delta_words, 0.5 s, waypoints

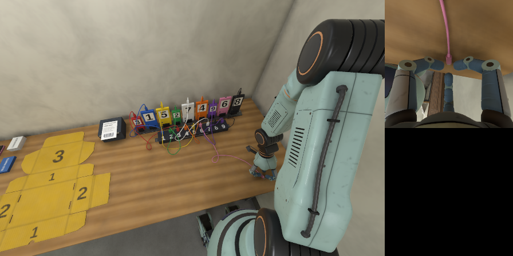R 342 706 224, 21 93 -31, 98 -18 12, 22, tips 0 -19 133, 16 9 132, -16 9 133. Base. Camera 1509, 0 82 58, 100 0 0

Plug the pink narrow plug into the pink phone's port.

R down 20 tipaway 0 close 9t500505500i496498500m504498500 B500500500
